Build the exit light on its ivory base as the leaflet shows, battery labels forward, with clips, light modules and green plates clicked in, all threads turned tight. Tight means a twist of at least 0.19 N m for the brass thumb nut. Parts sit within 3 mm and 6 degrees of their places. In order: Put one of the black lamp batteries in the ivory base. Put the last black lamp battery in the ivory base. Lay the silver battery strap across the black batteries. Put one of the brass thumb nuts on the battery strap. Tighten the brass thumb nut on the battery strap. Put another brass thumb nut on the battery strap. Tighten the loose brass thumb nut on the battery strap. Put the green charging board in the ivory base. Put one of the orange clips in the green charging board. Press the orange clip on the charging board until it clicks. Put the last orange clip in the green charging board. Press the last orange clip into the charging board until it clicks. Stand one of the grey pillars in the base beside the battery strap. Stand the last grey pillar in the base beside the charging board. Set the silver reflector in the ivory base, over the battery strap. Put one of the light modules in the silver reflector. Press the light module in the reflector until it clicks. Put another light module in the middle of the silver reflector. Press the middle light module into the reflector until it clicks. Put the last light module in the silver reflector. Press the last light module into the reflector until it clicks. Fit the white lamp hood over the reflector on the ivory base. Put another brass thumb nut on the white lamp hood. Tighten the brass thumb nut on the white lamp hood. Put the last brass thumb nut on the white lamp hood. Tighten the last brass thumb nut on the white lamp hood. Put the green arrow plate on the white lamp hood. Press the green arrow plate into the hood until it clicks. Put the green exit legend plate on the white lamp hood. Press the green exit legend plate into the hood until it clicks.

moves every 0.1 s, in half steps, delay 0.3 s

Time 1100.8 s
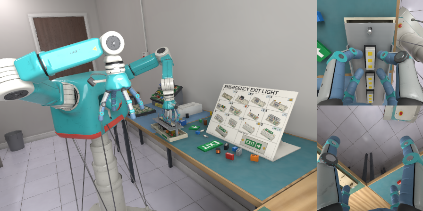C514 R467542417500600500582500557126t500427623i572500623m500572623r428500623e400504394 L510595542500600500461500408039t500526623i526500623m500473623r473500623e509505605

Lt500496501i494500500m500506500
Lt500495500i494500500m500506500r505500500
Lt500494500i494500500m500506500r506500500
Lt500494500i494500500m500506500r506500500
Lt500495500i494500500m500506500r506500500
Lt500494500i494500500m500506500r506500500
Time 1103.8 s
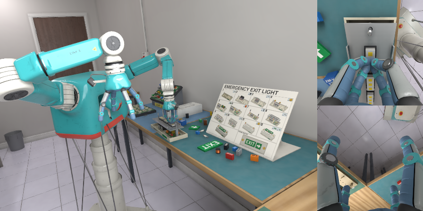C514 R467542417500600500582500557126t500427623i572500623m500572623r428500623e400505394 L510595542501600500462500408000t500506623i506500623m500494623r494500623e509506604

L500492500m500539458
hold
hold
Lt500476481i464500464m500536465r536500465
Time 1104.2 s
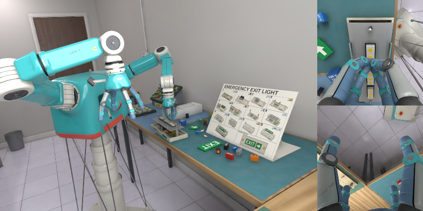C514 R467542417500600500582500557126t500427623i572500623m500572623r428500623e400504394 L510592542501600500462500408000t500505622i505500623m500495623r495500623e509503606

Lt500496497i483500489m500516489r515500490
Lt500537508i527500508m500472508r471500508
Lt500578496i575500497m500425497r423500496
Lt500592474i597500475m500403474r404500475
Lt500563468i570500472m500430473r431500472
Lt500525481i534500477m500466476r467500476
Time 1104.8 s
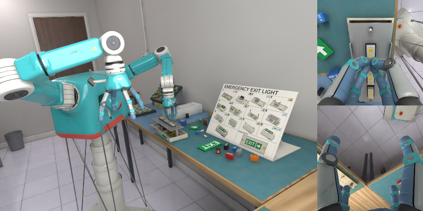C514 R467542418500600500582500557126t500427623i572500623m500572623r428500623e400504394 L510592542501600500462500408007t500512625i508500624m500492624r492500624e509503606

Lt500508491i515500485m500486485r486500485
Lt500503496
Lt500496505m500498498
Lt500476518m500509508
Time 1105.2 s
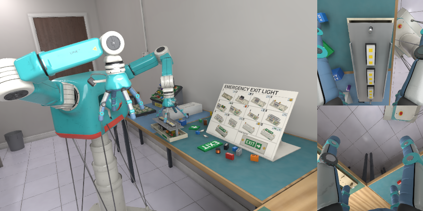C514 R467542418500600500582500557126t500427623i572500623m500572623r428500623e400504394 L510592542501600500462500408126t500602602i598500606m500403608r403500607e509503606

Lt500469521i502500498m500516513
Lt500479512m500515512
Lt500496501m500508506
Lt500501498
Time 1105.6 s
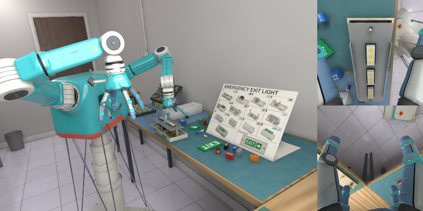C514 R467542418500600500582500557126t500427623i572500623m500572623r428500623e400504394 L510592542501600500462500408126t500593611i603500601m500402607r398500603e509503606

Lm500501501
hold
Lm500502501
Lm500502501
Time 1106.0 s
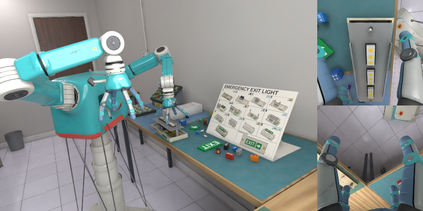C514 R467542418500600500582500557126t500427623i572500623m500572623r428500623e400504394 L510592542501600500462500408126t500572624i604500600m500417619r398500603e509503606

Lm500503501
Lm500504501
Lm500504502
L499498503m500506502
L504496518500498500500m500506502
L510496539500494500500
L517496572500486500500
L524496595500480500500e481492588
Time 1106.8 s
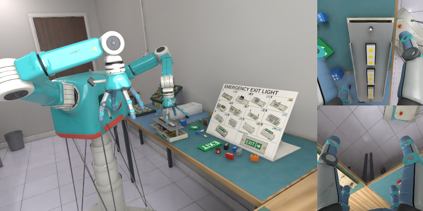C514 R467542417500600500582500557126t500427623i572500623m500572623r428500623e400504394 L510592542501600500462500408126t500571624i604500600m500426623r398500603e509503606

L530494610500474500500e471492599
L531494616500470500500e464498603
L531494618500466500500e457500599
L531494618500466500500e451502591
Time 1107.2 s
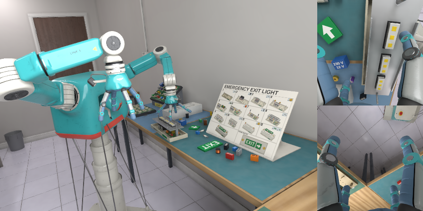C514 R467542418500600500582500557126t500427623i572500623m500572623r428500623e400504394 L515591559501600500473500404126t500571624i604500600m500429623r398500603e506502619

L531494616501464502500
L531494616503462501500
L533494617502462499500
L533496617500464500500
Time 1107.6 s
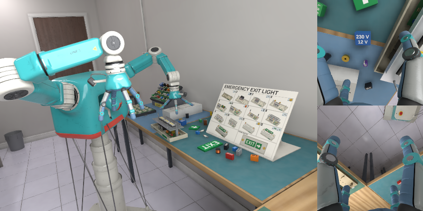C514 R467542418500600500582500557126t500427623i572500623m500572623r428500623e400504394 L522590585501600499498499400126t500571624i604500600m500429623r398500603e496502641

L531496618500466500500
L531494616500468500500e458506536
L530494610502474499500
L528494598502480499500
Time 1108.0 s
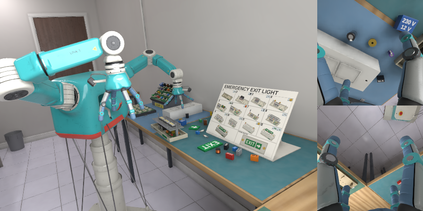C514 R467542418500600500582500557126t500427623i572500623m500572623r428500623e400504394 L529590611500600499527499404126t500571624i604500600m500429623r398500603e484505657

L521496574500486500500
L512496547500492500500
L505496524
hold
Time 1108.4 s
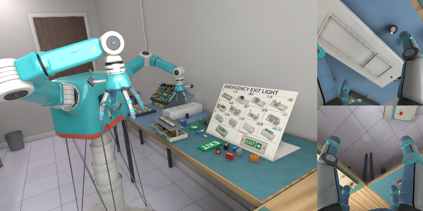C514 R467542418500600500582500557126t500427623i572500623m500572623r428500623e400504394 L535589634500600500544500410126t500571624i604500600m500429623r398500603e476507664

hold
hold
L499514498500498500500
L499534498
L498552501
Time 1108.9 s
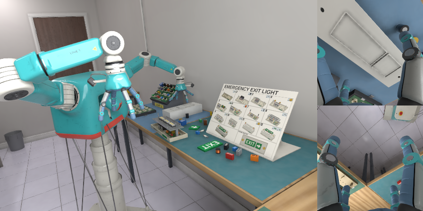C514 R467542418500600500582500557126t500427623i572500623m500572623r428500623e400504394 L536589639500600500546500411126t500571624i604500600m500429623r398500603e474507665

L498558501
L498548501
L500530500
L498512501
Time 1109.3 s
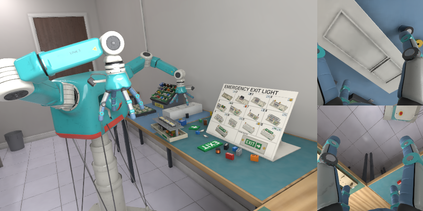C514 R467542418500600500582500557126t500427623i572500623m500572623r428500623e400504394 L536596639500600500546500411126t500571624i604500600m500429623r398500603e477509664

hold
L498498501
hold
Lt500497499m500501499
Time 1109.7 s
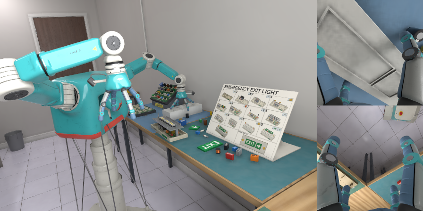C514 R467542418500600500582500557126t500427623i572500623m500572623r428500623e400504394 L536604639500600500547500411126t500571624i604500600m500429623r398500603e480511662

Lt500498500m500512503
Lt500496500m500517504
Lt500494501m500517504
Lm500517502
Lt500494500m500517501
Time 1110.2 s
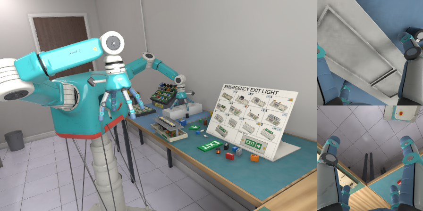C514 R467542418500600500582500557126t500427623i572500623m500572623r428500623e400504394 L536604639500600500547500411117t500568624i604500600m500438626r398500603e480511662

Lm500517501
Lt500493500m500517500
Lt500488501m500517500
Lt500483502
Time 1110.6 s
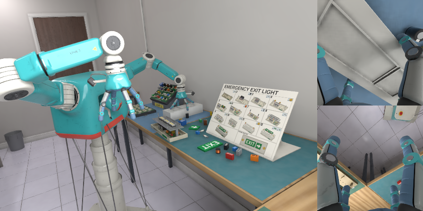C514 R467542418500600500582500557126t500427623i572500623m500572623r428500623e400504394 L536604639500600500547500411106t500566623i604500600m500447627r398500603e480511662

Lt500477503
Lt500474502
hold
hold
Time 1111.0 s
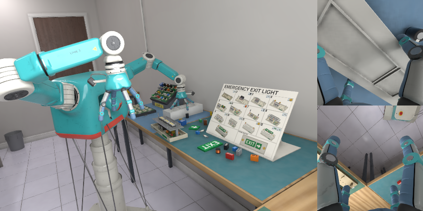C514 R467542418500600500582500557126t500427623i572500623m500572623r428500623e400504394 L536604639500600500546500411105t500564623i604500600m500446627r398500603e480511662

hold
hold
hold
L499494498
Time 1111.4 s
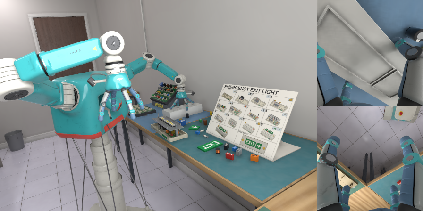C514 R467542418500600500582500557126t500427623i572500623m500572623r428500623e400504394 L536604639500600500547500411104t500558624i604500600m500440626r398500603e480511662

L498478496500496500500
L498456492500492500500
L491432473500484500500e484476503
L486416449500474500500
L480422423500466500500
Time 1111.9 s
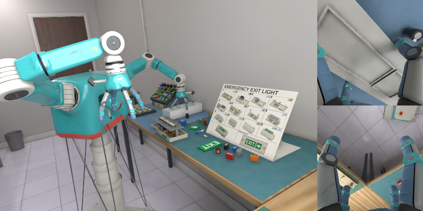C514 R467542418500600500582500557126t500427623i572500623m500572623r428500623e400504394 L536601638500600500548500412104t500557624i604500600m500440626r398500602e479511663

L475436403500458500500
L471452392501454502500
L468462384501450502500e536472460
L468472384500448500500e541470448
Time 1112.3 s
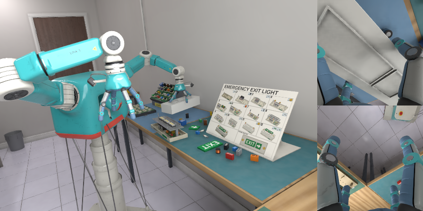C514 R467542418500600500582500557126t500427623i572500623m500572623r428500623e400504394 L533586625500600500566499425104t500557624i604500600m500440626r398500602e476506663

L469478382500446500500e546470439
L469480382500444500500e549472431
L469480382500444500500e548470421
L467482383500448500500e544470414
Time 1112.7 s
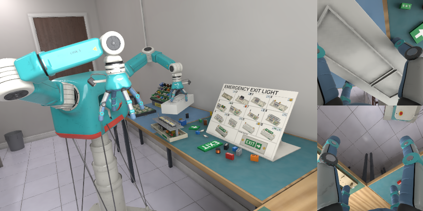C514 R467542418500600500582500557126t500427623i572500623m500572623r428500623e400504394 L527579600500600500589500454104t500557624i604500600m500440626r398500602e483500655

L467482383499450498500e538470405
L469482382499452498500e533472399
L469484382500456500500e527478396
L469488391500462500500e519482397
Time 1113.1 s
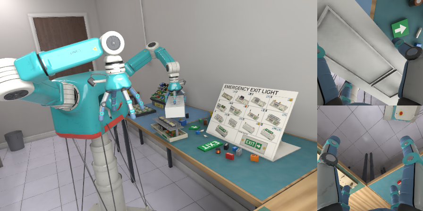C514 R467542418500600500582500557126t500427623i572500623m500572623r428500623e400504394 L520576574500600500600500492104t500557624i604500600m500440626r398500602e494493638

L472492402500470500500
L480500427498480501500
L488506457497488499500
L495504480
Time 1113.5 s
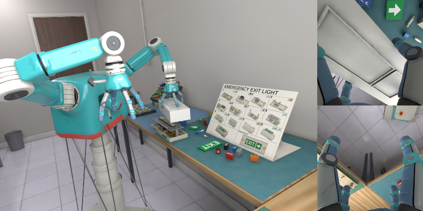C514 R467542417500600500582500557126t500427623i572500623m500572623r428500623e400504394 L514573549500600501597500523104t500557624i604500600m500440626r398500602e500488615

L497500495
hold
hold
hold
